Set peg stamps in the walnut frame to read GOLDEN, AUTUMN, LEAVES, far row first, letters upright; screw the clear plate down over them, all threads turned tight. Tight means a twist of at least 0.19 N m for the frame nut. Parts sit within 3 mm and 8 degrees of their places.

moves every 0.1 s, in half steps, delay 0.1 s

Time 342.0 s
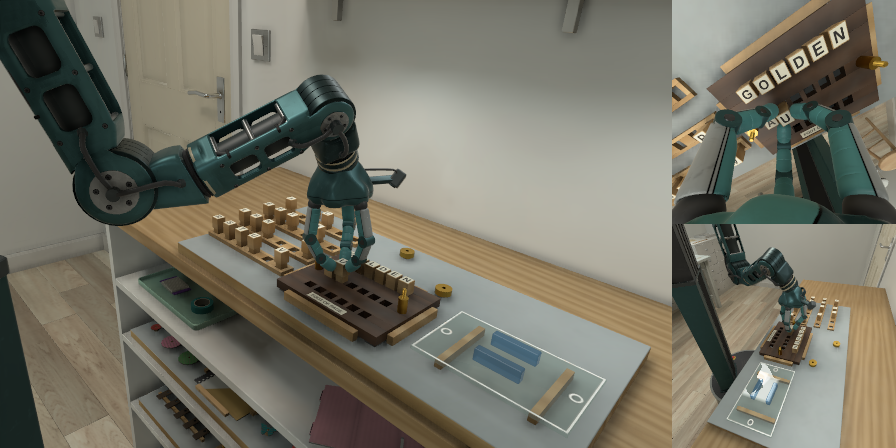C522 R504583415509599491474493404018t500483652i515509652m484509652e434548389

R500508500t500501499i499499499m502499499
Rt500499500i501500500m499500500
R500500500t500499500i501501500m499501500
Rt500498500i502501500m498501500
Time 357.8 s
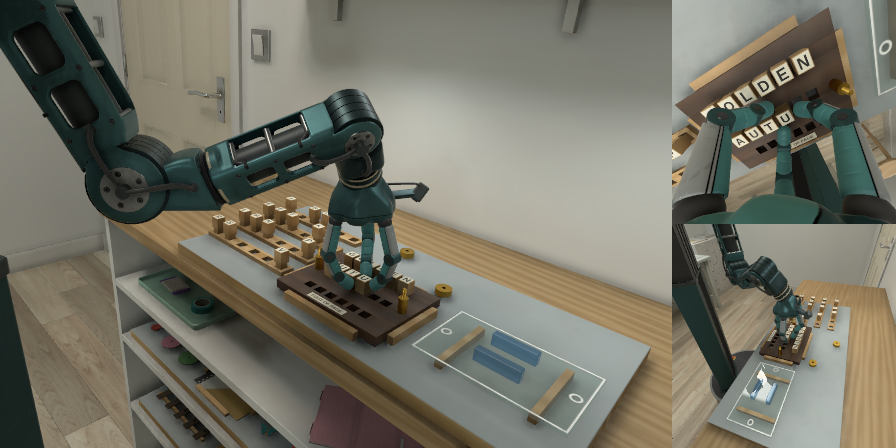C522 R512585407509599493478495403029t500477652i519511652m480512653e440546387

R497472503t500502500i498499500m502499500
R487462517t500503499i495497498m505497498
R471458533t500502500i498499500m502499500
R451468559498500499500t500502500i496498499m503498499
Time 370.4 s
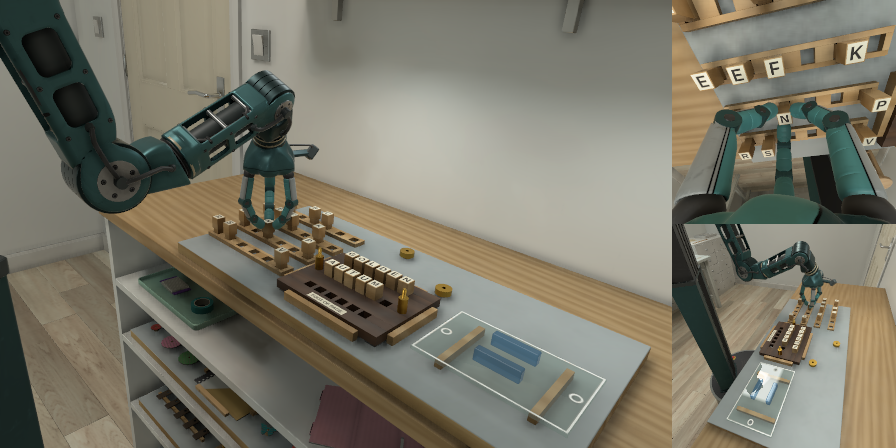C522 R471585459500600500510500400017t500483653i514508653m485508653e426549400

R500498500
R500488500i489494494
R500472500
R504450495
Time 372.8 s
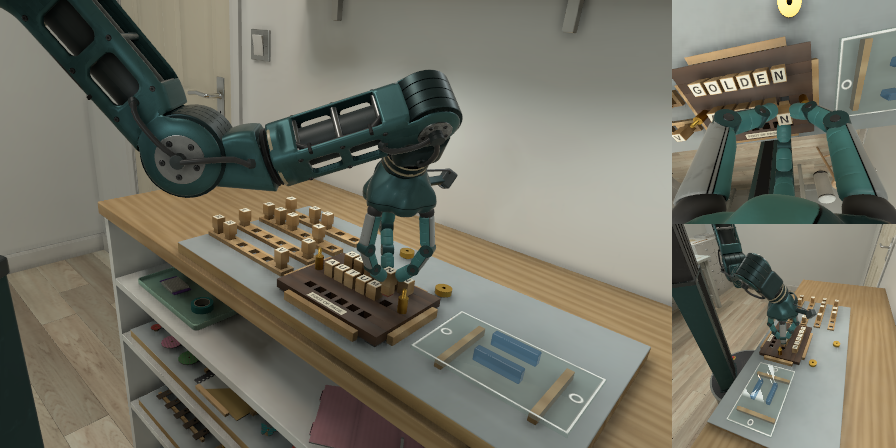C522 R521578400500600500509500400017t500483652i514508652m486508652e458535382

R500506500
hold
Ri490493494m510493494
Ri490493494m510493494
R499502498504502501500i490493494m510493494
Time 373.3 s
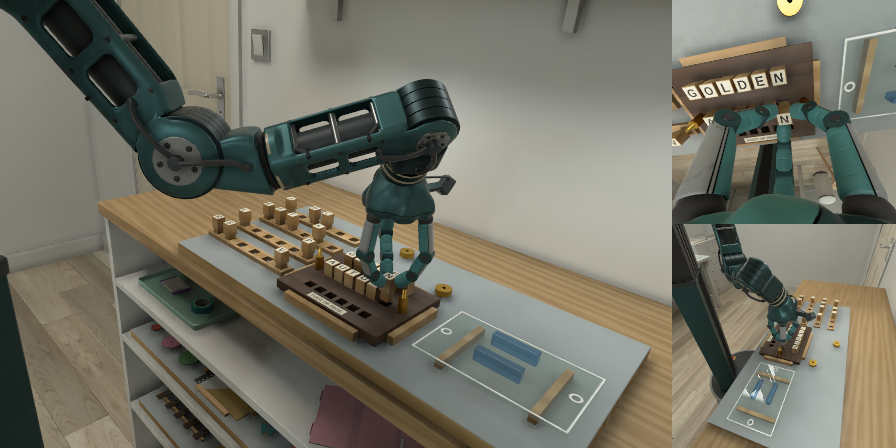C522 R521580400500600500510500400017t500483652i514508652m486508652e458535383

R499504496506504502500i490493495m510493495
R501508496504504501500i490493495m510493495
R501508498t500509496i490493495m510493495
R500510500i489493494m510493494
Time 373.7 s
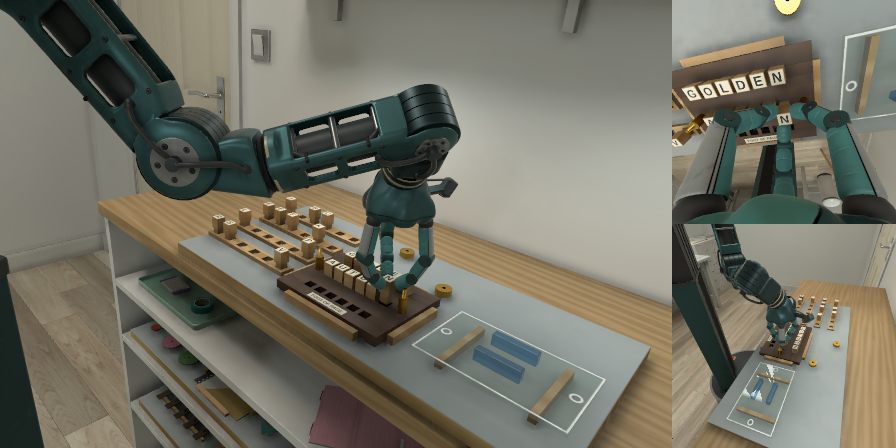C522 R521581399499600503507503400017t500483652i514508653m486508652e457536382

R499512502t500507497i492494496m508494496
Rt500502499i497498499m503498499
Rt500499500i501500500m499500500
Rt500499500i501501500m499501500
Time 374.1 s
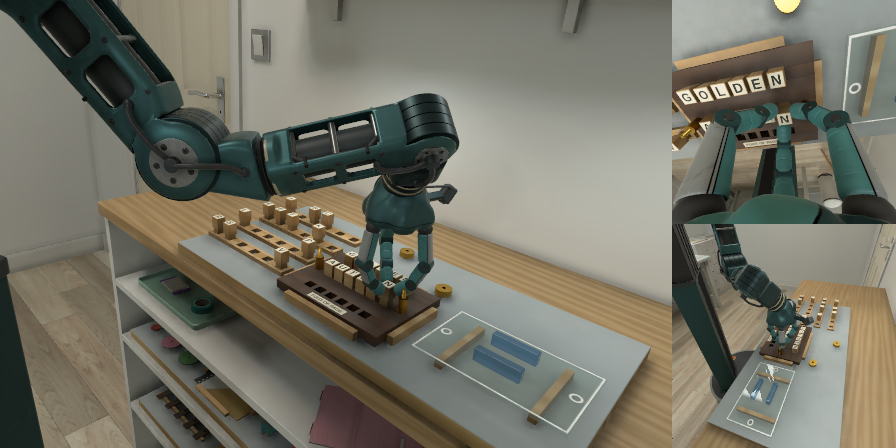C522 R521583400499600502507503400017t500482652i514508653m485508652e457536382

Rt500498500i502501500m498501500
Rt500498500i502501500m498501500
Rt500496500i505503500m496502500
Ri505503500
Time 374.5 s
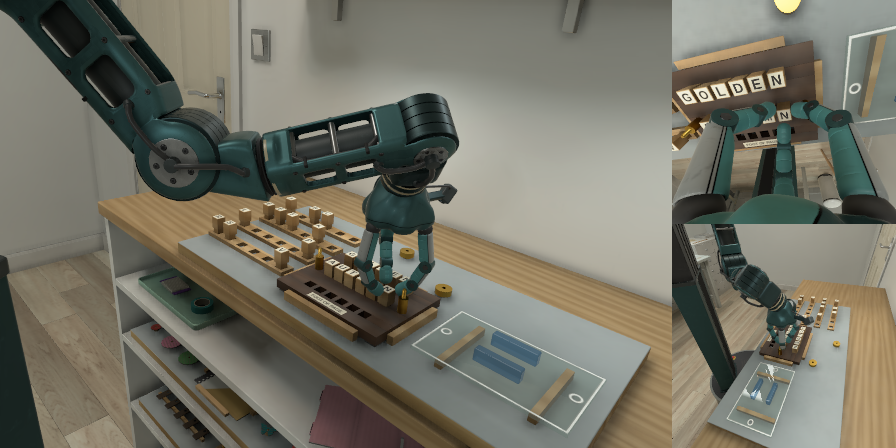C522 R521583400499600503507503400023t500480653i516509653m483510653e457536382

Ri505503500
Ri504502500
hold
R498490499500502500500i503502500
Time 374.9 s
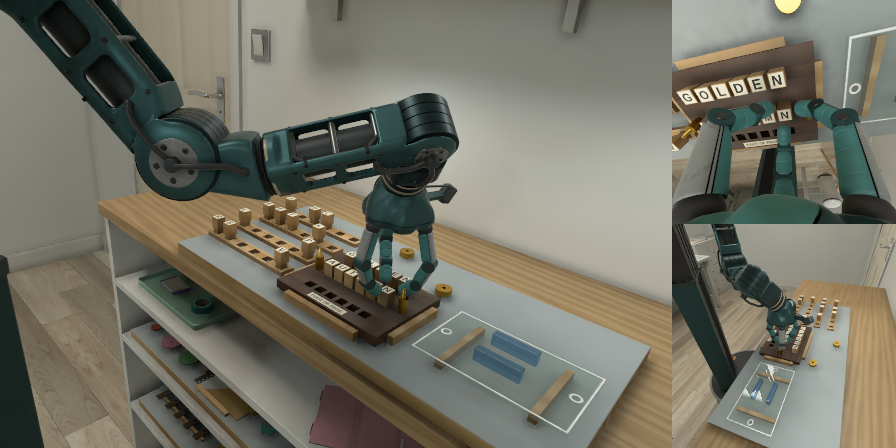C522 R521583400499600503507503400030t500477653i520512652m480511653e457536382

R493478504498504499500t500502500i499500500m502499500
R476468524499506498500t500503499i497498499m504498499
R459468548497508497500t500506498i492495497m508495497
R443478566497510497500t500501500i499499500m501500500
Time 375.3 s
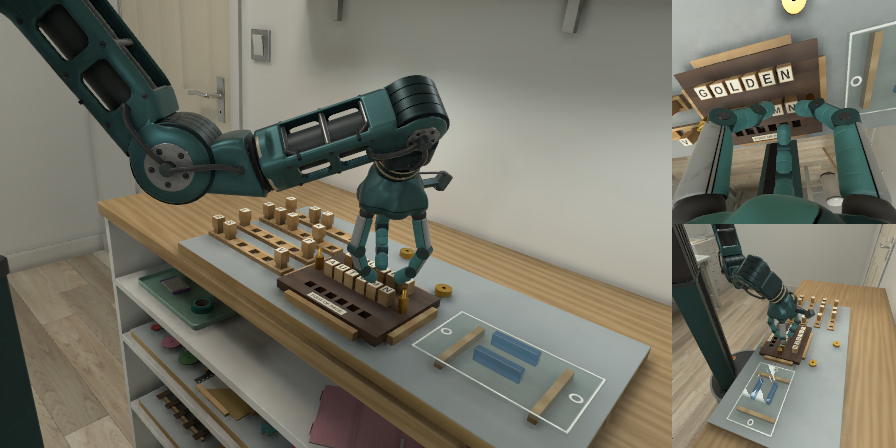C522 R518578403501600502504502400026t500479652i520512652m482510652e455537383

R433490578497510497500i500500501m501500500
R428498581497508497500i501501502m497502501
R431500580497508497500
R431500578497508497500
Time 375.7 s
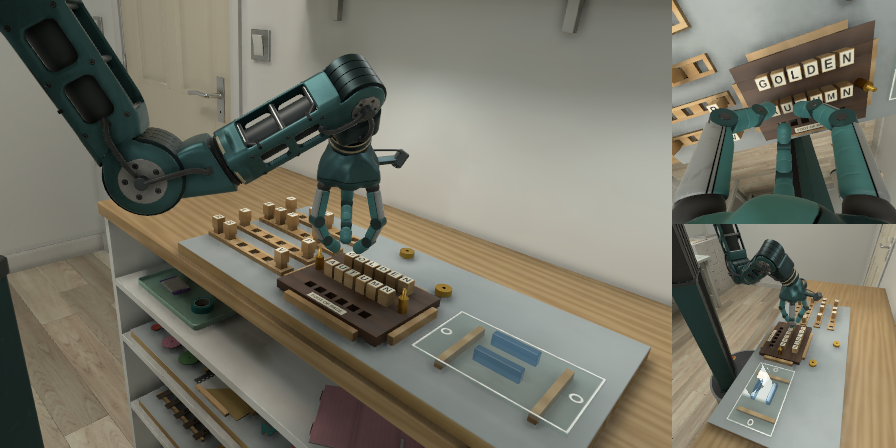C522 R503576419504600498497499400024t500480652i519511652m484509652e443544389

R431500580497510495500
R431500580497510495500
R430500581497508497500
R431500580497508497500
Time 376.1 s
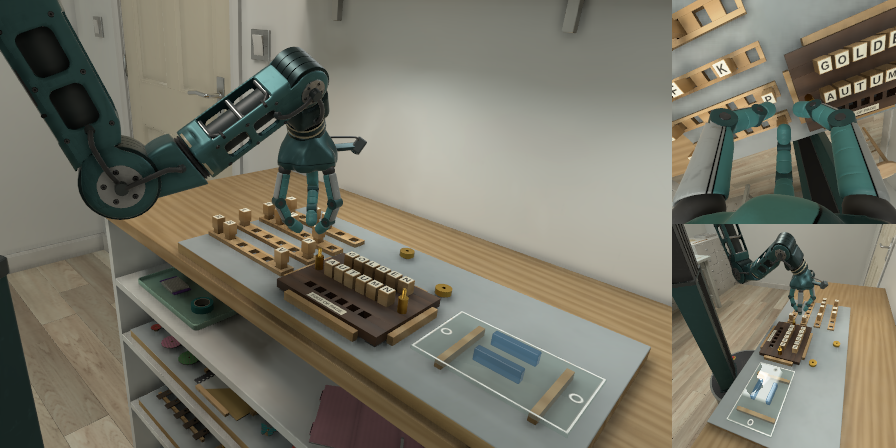C522 R489576436507600495490496401025t500479652i518511653m482510652e432548395

R431500580499508498500
R431500580499508498500
R430500581497508495500
R428500581497508495500
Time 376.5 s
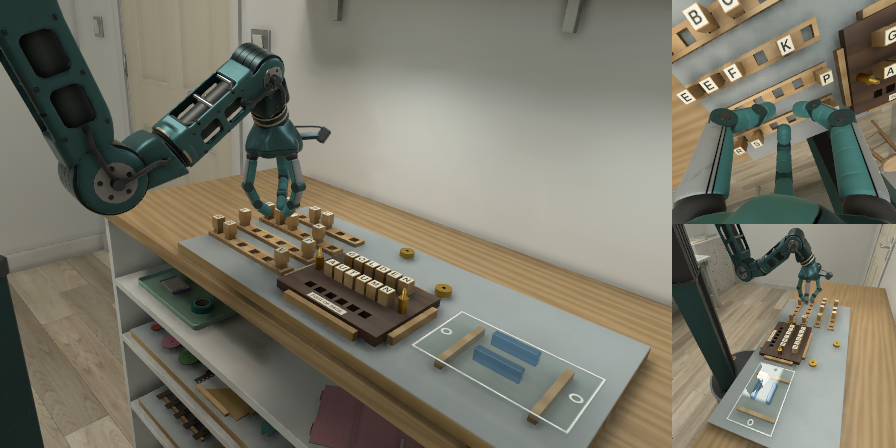C522 R474576453509599492484494401025t500479652i518511653m482510652e425549399

R431504578497508497500
R439512572499510498500
R449518560499510498500
R466522536499506498500
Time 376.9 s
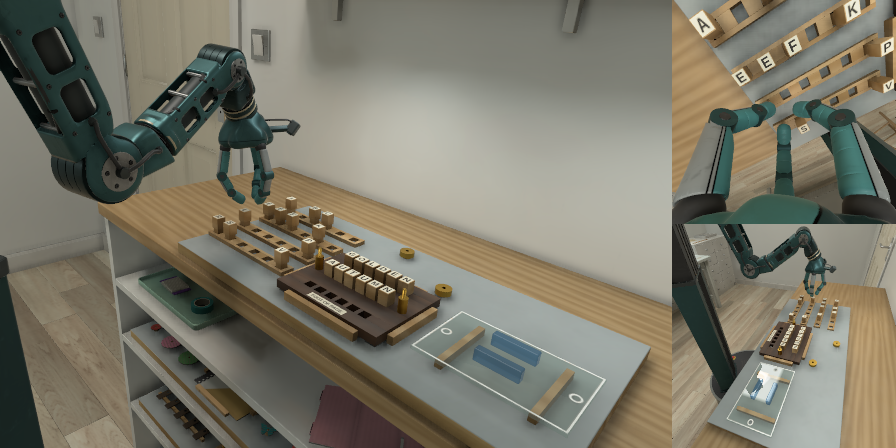C522 R460577469511599489477492403025t500479652i518511653m482510652e420548406

R485522516499504498500
R497516503
R500506500
hold
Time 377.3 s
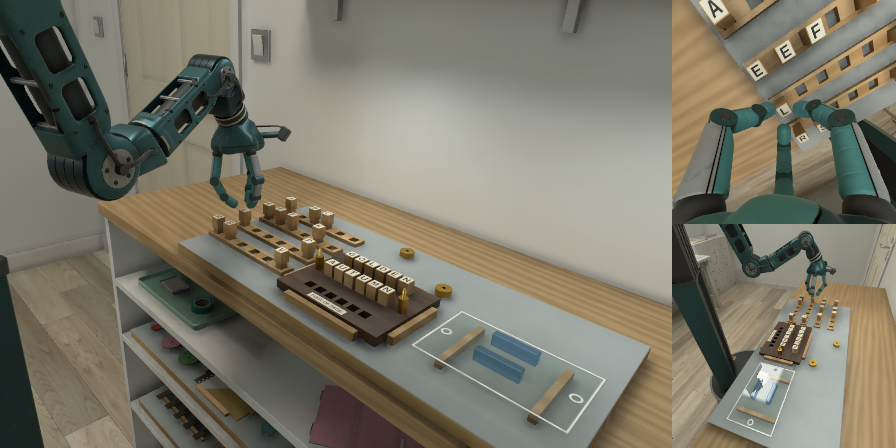C522 R457581472512598488474491404025t500479652i518510653m482510652e418548408

hold
R500512500
R500524500
R500524500
R500516500
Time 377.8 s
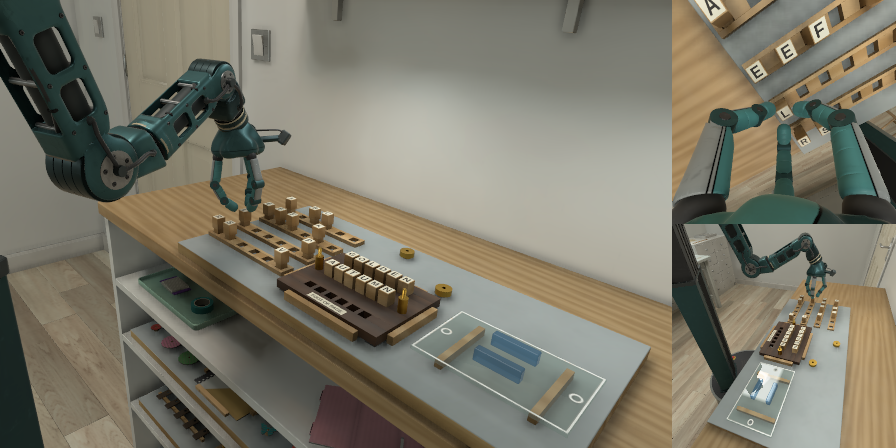C522 R457584472512599488474491404025t500479652i518510653m482510652e418548407

R500508500
hold
hold
Rt500503500i497498500m502499500
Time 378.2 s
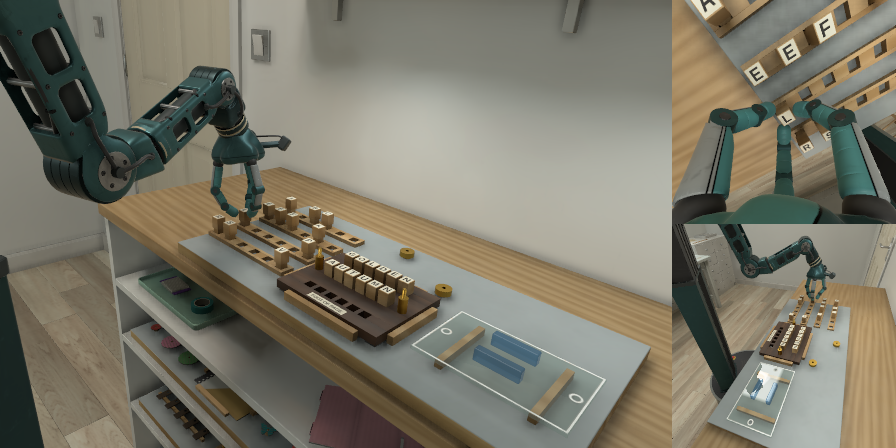C522 R457586473512599488474491404025t500479652i518510653m482510652e418549407

Rt500505500i495497500m504498500
hold
Rt500501500i499499499m501500500
Rt500503498i495497497m504498498
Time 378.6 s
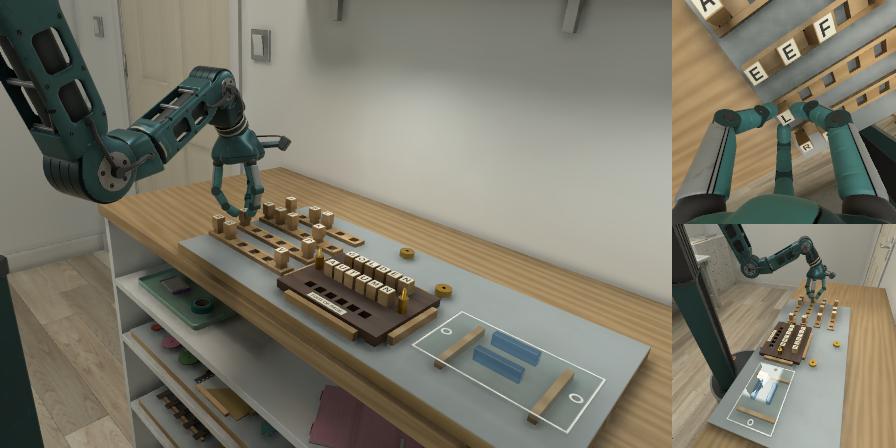C522 R457586472512599488474491404020t500482653i516509653m484509653e418549406

R500502500t500506497i491495495m508495496
R500500500t500509496i488493494m511494494
R500488500
R501472498i490494495
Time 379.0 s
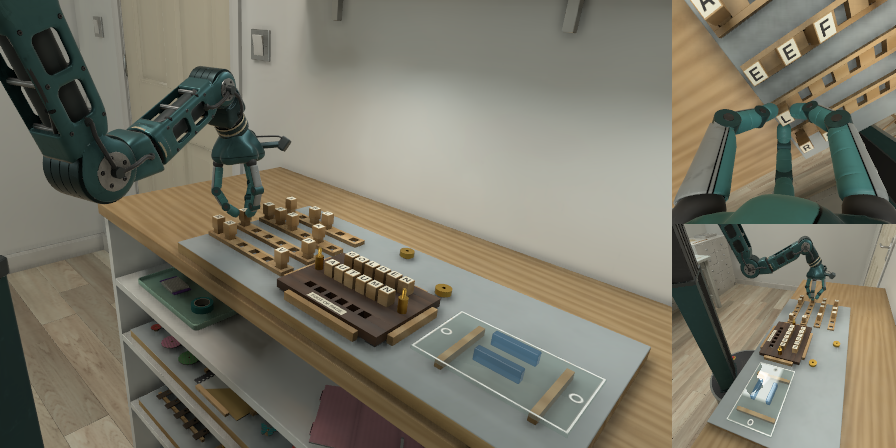C522 R457586472512599488474491404018t500483652i514508652m485509652e418549406

R504450493
R510438482
R524440461
R538452436
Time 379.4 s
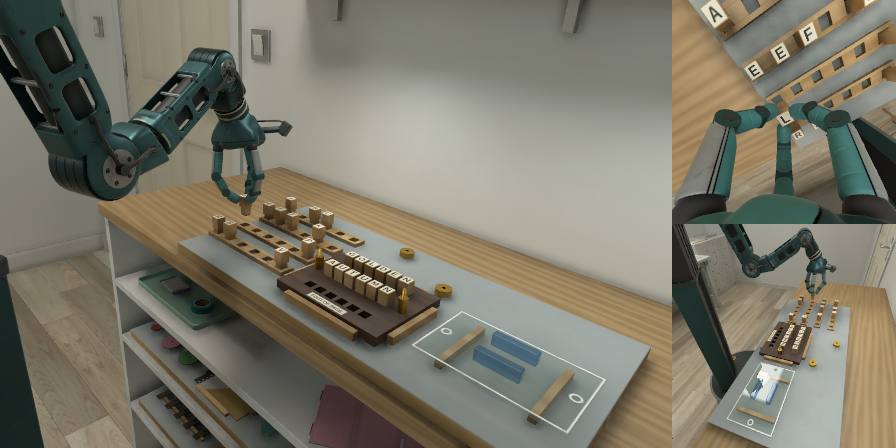C522 R458577471512599488474492404017t500483652i514508652m485509652e419548408

R547472418501500502500
R553486407
R556496404
R556498404
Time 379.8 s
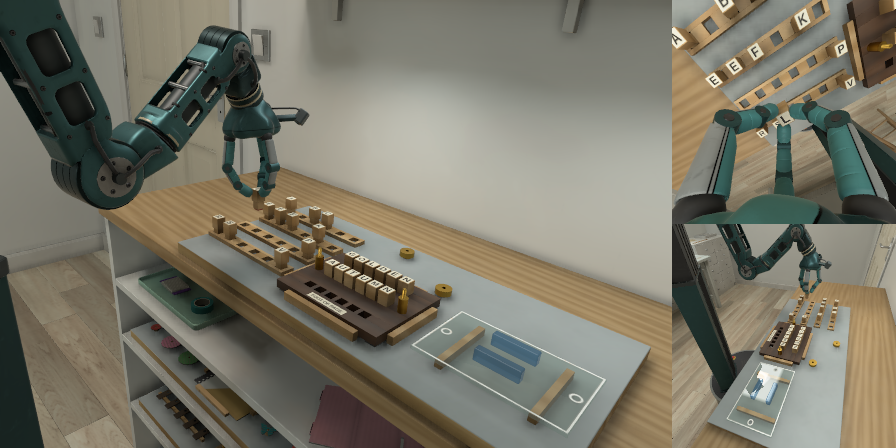C522 R467570455511599490475493404017t500483652i514508652m485509652e422549402

R555500406499500502500
R555500406
R556502404499498502500
R556502404
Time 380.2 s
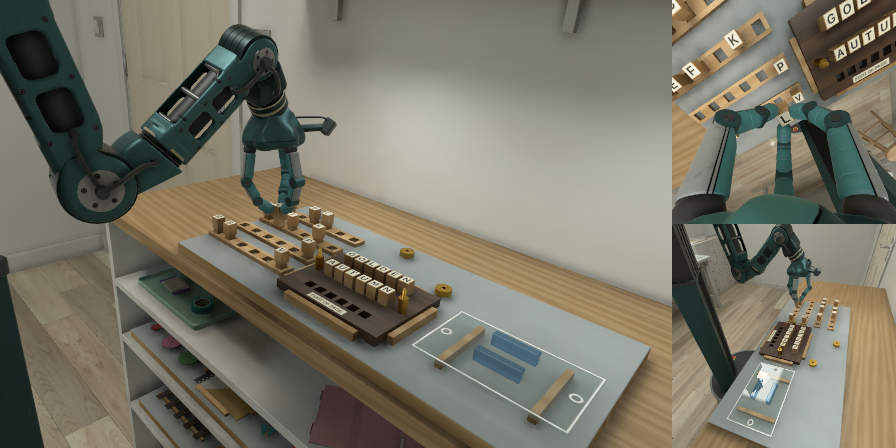C522 R479569434510599490475493403017t500483652i514508652m485509652e424550394

R552508409500500500500
R547516420500500500500
R531532445
R517544472500500500500m510493494
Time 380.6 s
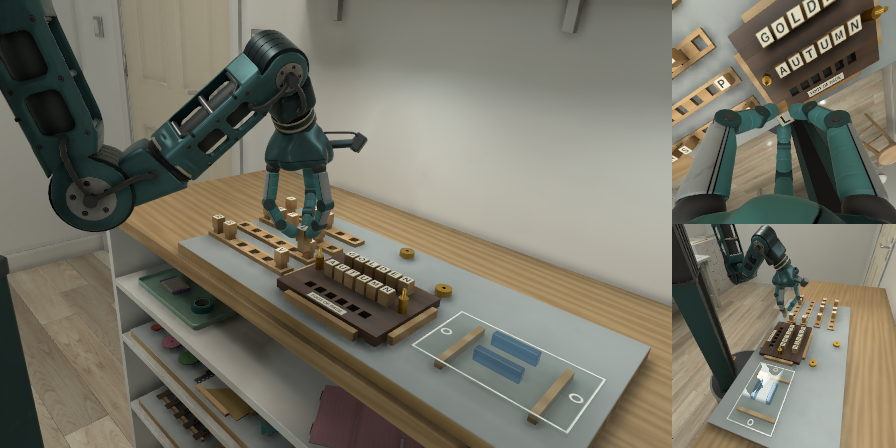C522 R490571415510599491476494403017t500483652i514508652m485509652e428550389

R505544489i491495496m510493494
R501534498m510493494
R500518500m510493495
Rm510493494
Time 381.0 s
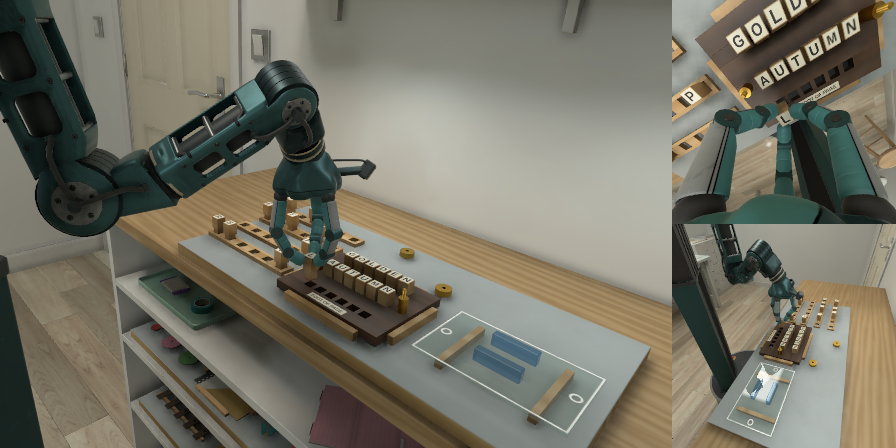C522 R492580411509599491476494403017t500483652i514508652m485509652e425551387

Rm510493494
R500500500m510493494
Rm510493495
R498502499502500499500m510493495
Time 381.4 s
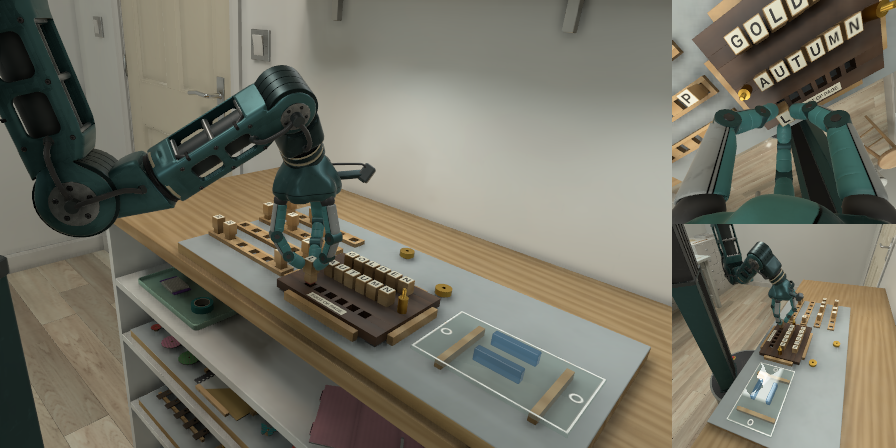C522 R493580411510599491476494403017t500483652i514508652m485509652e424551387

R498504499504502499500m509493495
R501506498504502499500m510492495
R500508500m510492495
R500512500m510492495
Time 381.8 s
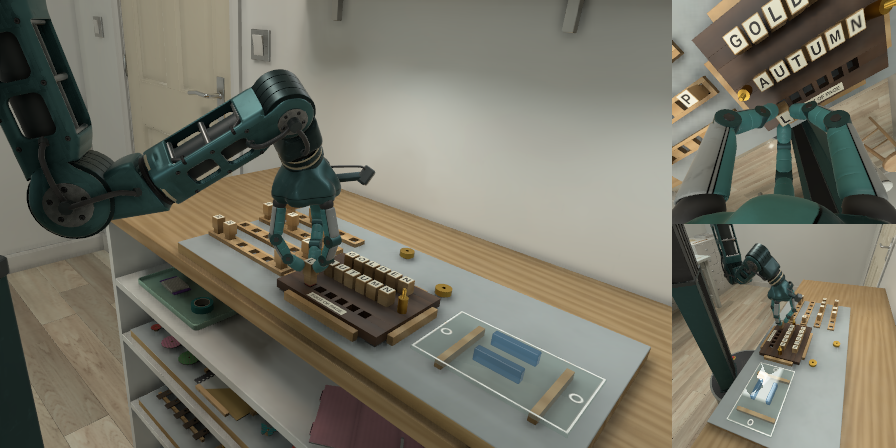C522 R492581411510599494475496403017t500483652i514508652m485509652e423551386

R500516500m510492494
R500516500m510492494
R500514500t500506497i493497497m507494496
R500508500t500502499i498499499m502498499
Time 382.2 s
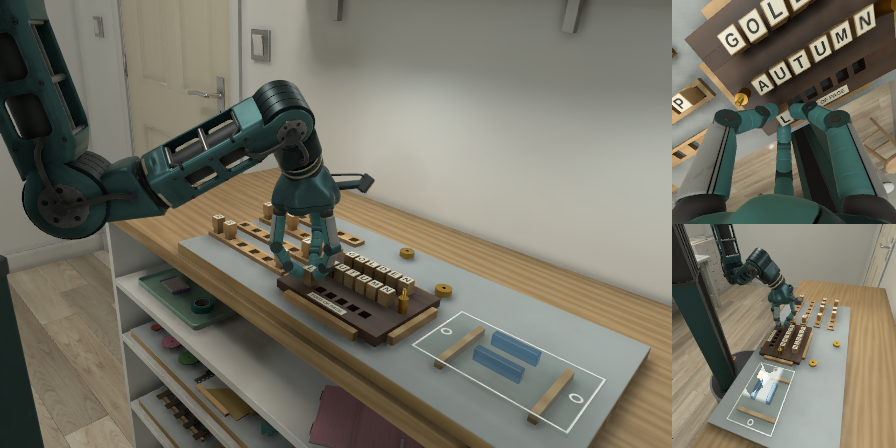C522 R493585411510599494475496403017t500483652i514508652m485509652e422551386

Rt500499500i501500500m499500500
R500500500t500499500i501501500m499501500
Rt500498500i502501500m499501500
Rt500498500i502501500m498501500
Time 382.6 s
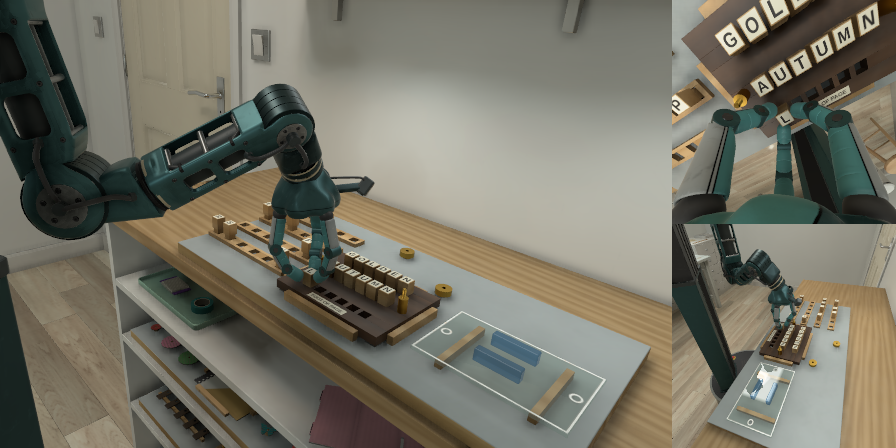C522 R493585411510599494475496403021t500481652i516509652m483510652e422551386

Rt500496500i503502500m497502500
Ri503502500
hold
Rt500499500i502501500
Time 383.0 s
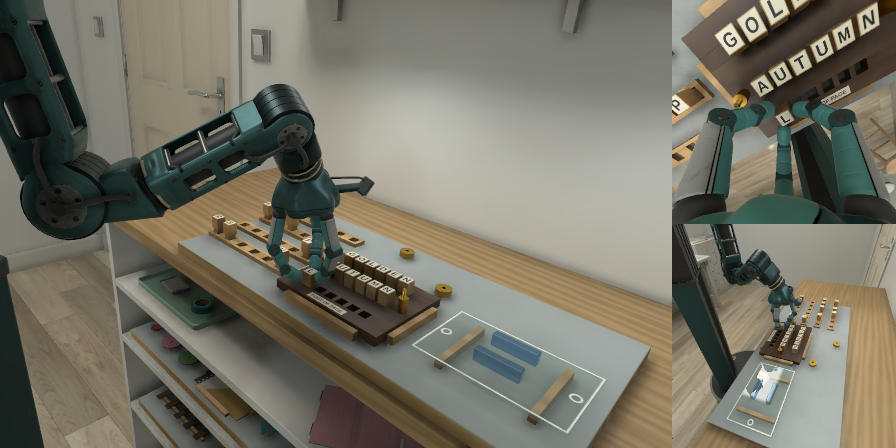C522 R492585411510599494475496403028t500478652i519511652m480511652e422551386

R500498500
R500488500
R499476504
R495464515
R490460533t500502500i498499500m502499500
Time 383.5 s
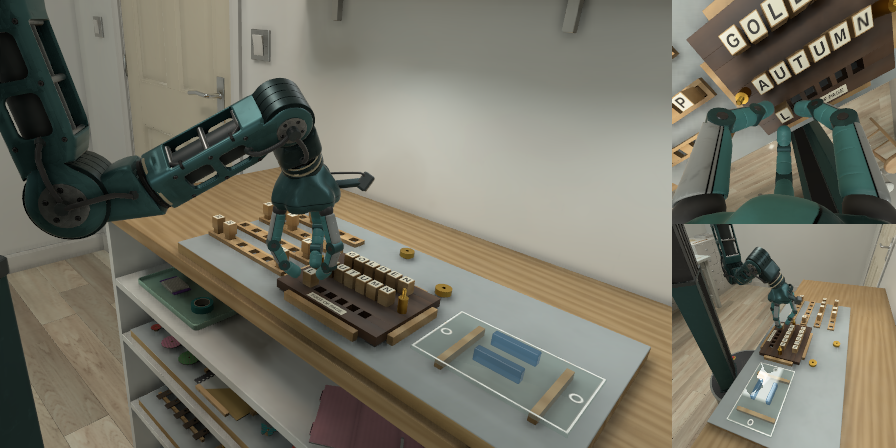C522 R492583411510599494475496403029t500477652i520512652m480512652e423551386

R484466560498500499500t500503499i496498499m504498499
R477478585t500502500i498499500m501499500
R473490598498500499500t500502499i497498499m503498499
R472496602498500499500t500505498i494496497m506496497
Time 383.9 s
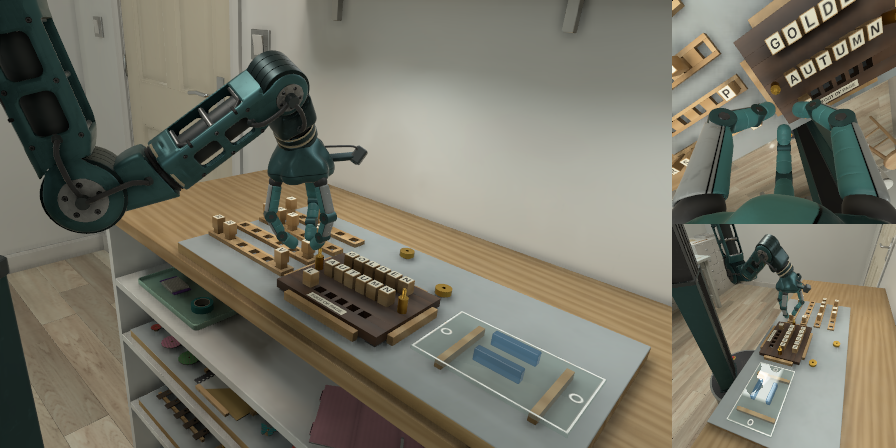C522 R489576423511599493475495403024t500479652i518510652m482510652e425550390

R472500600498500499500t500500501i501500500m500500501
R470500600t500498501
R472500600500500500500i504502502
R472500600498500499500
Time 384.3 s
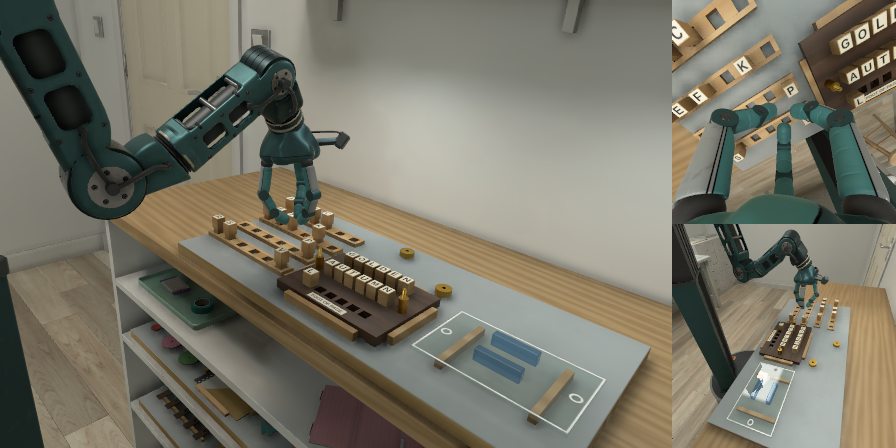C522 R483576444511599491475494404021t500481652i516509651m484509652e426549398

R472500602499500498500
R470504600
R474512588500500500500
R478518573498500499500
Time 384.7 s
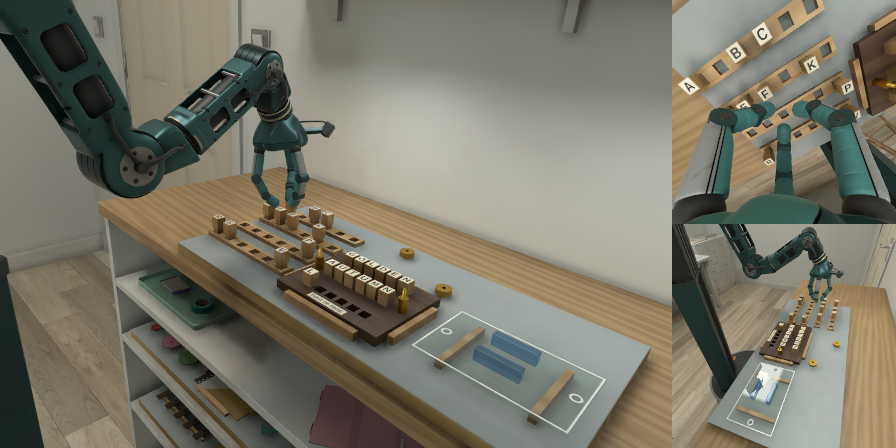C522 R477576466512599489474492404024t500479652i518510652m483510653e428546409

R486522546
R494522521
R499516504
hold
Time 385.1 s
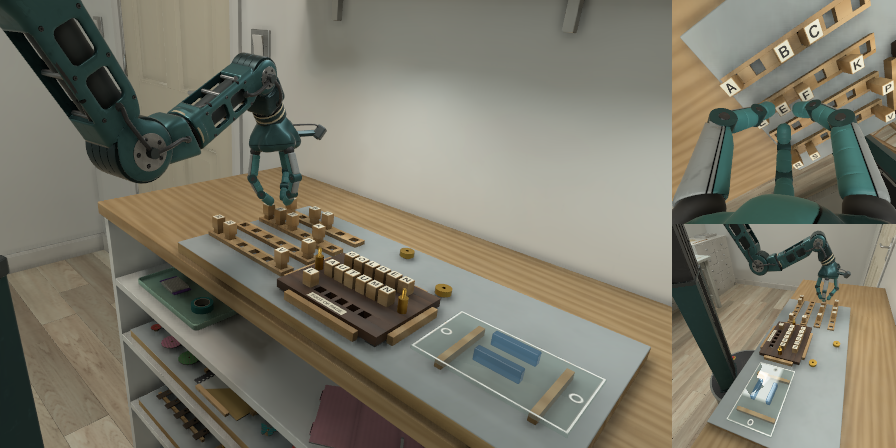C522 R474581477512598487474491404024t500479652i518510652m483510653e428543415

R501500498
hold
R500502500
R500512500
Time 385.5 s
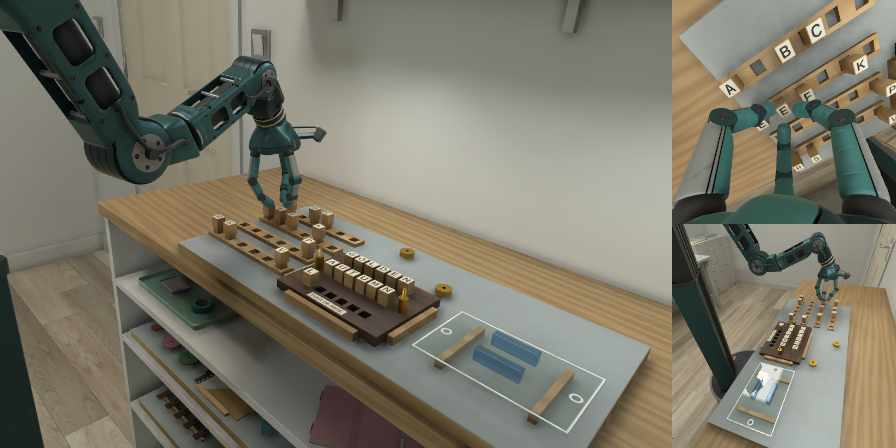C522 R474581476512599488474491404024t500479652i518510652m483510653e427544415

R500522500
R500522500501502498500
R500516500
R500508500500500500500
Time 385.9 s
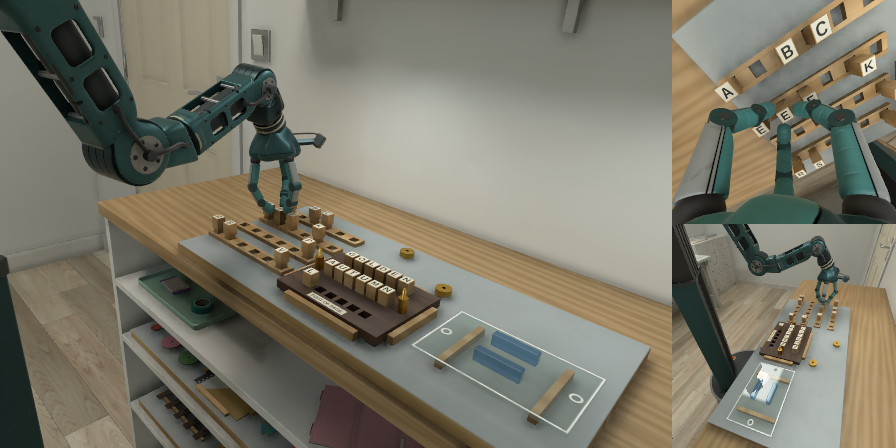C522 R474585477512598488474491404024t500479652i518510652m483510653e427544414

hold
hold
Rt500502500i498499500m503498500
Rt500505500i496498500m505497500
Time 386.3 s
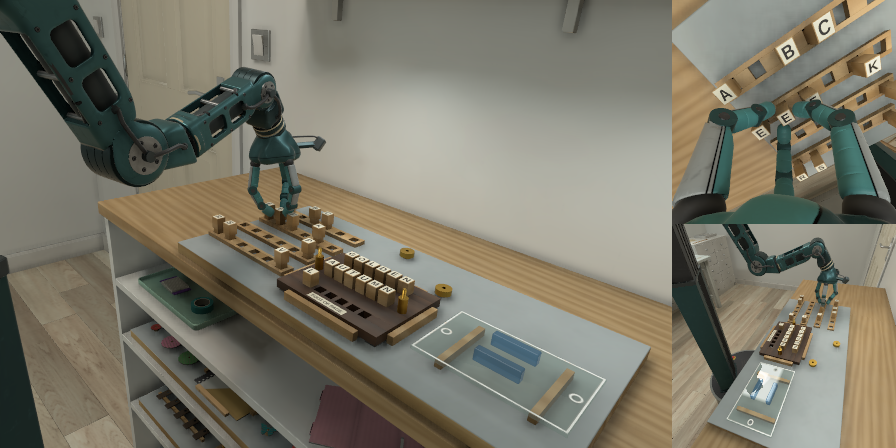C522 R474586477512598488474491404024t500479652i518510652m483510653e427544414

hold
Rt500499500i496497500m501499499
Rt500502499i496498498m505497497
Rt500506497i492495496m509495495
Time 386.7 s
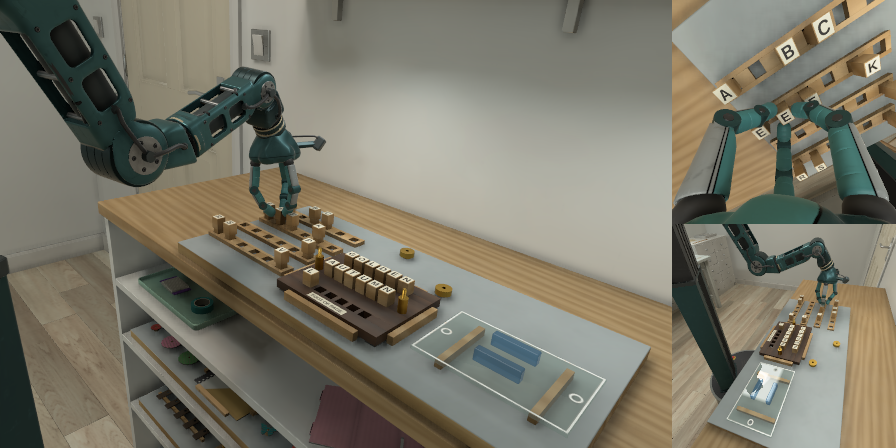C522 R474586477512599488474492404020t500481653i516509653m485509654e427544414

R500498500t500508497i494496496
R500486500
R501470498
R504450493m507495497
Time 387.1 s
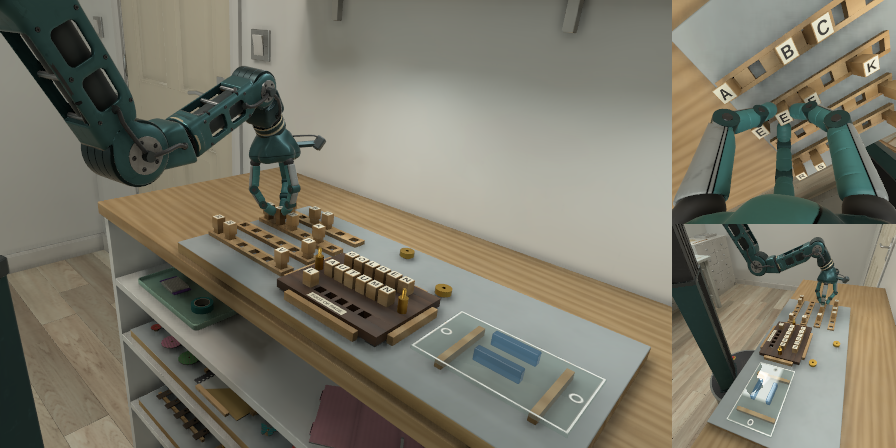C522 R474585476512598488474491404017t500481653i514508652m486508652e427544414

R508438479m507495497
R516440455
R522454427501500502500t500508497i494496497m508494496
R529474409t500509496i493495496m509494495
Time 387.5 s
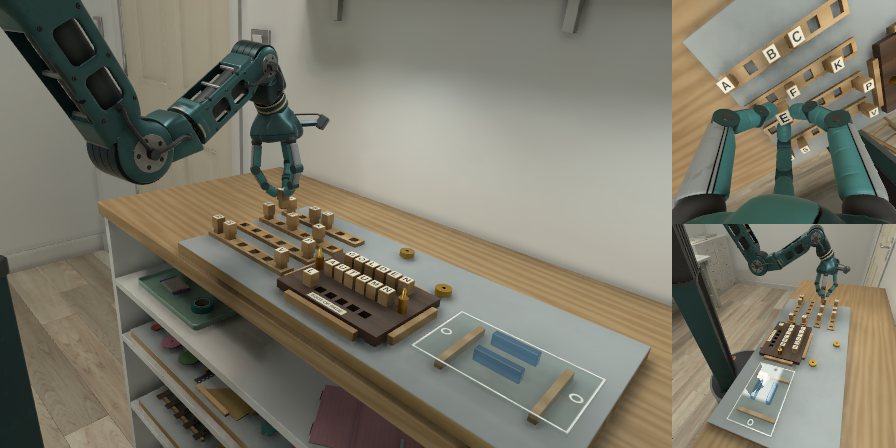C522 R476573472513599488474492404017t500481653i514508652m486508653e429544414

R533488397t500510495i492494495m510493494
R534496391499498502500i492494496m509493495
R534500393t500509496i493494496m509493495
R534502393499500502500i493494496m509493495
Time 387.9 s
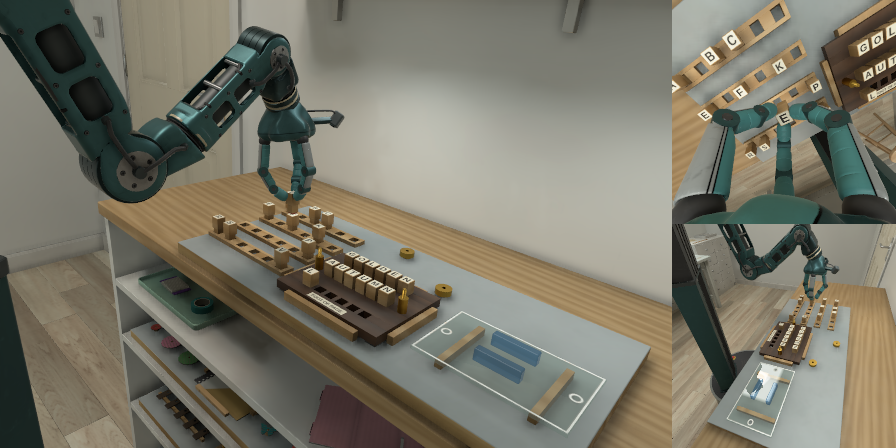C522 R482569451511599490475493404017t500482652i514508651m487508652e430547403

R534500393t500508497i495495497m507493496
R534500393499500502500t500507497i496496498m506494497
R534502393t500508496i495495497m507494496
R533508397499500502500t500507497i496496498m505494497
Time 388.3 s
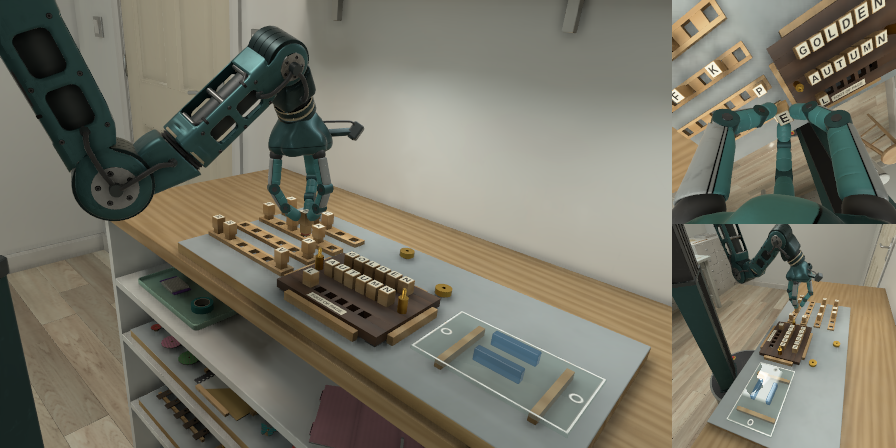C522 R490569428511599491475493403017t500481652i514508652m486508652e430549394

R532516405i496496498m506494496
R521532435500500500500i497496498m506494496
R510544465i496496498m506494497
R504544487500500500500t500508496i496495497m506493496
